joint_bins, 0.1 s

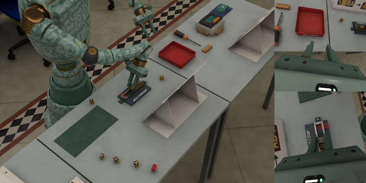R joints 70 0 -83 55 109 -142 -146, 496 -104 58, -13 -51 -85, -97 25 -1, 20. L joints 3 70 -24 129 49 -49 43, 431 285 111, 64 -30 -70, -42 -91 0, 42. Torso joints 366. Base. Camera 1149 -1353 1474, -31 62 -72, 90 43 -1

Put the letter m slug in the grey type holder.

126 128 129 126 124 131 125 2 128 128 128 128 128 128 128 97 128 128 128 128
